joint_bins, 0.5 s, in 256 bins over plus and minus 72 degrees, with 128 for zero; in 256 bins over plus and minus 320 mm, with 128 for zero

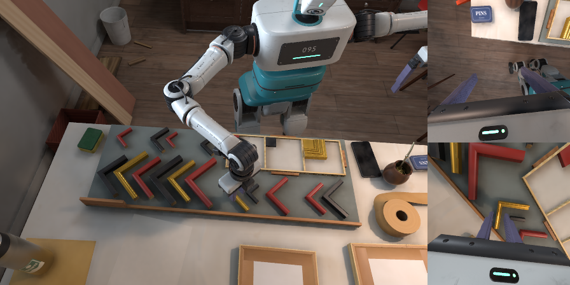R joints 89 49 -81 82 -92 98 2, 530 -318 72, 0 0 -100, -51 86 0, 30. L joints 136 83 -100 124 116 -115 46, 291 365 212, 0 0 -100, 0 -100 0, 128. Torso joints 369. Base. Camera 871 -448 975, -52 8 -85, 16 99 -1

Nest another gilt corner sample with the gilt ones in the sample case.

125 128 127 128 127 125 128 60 128 128 128 128 128 128 128 255 128 128 128 128
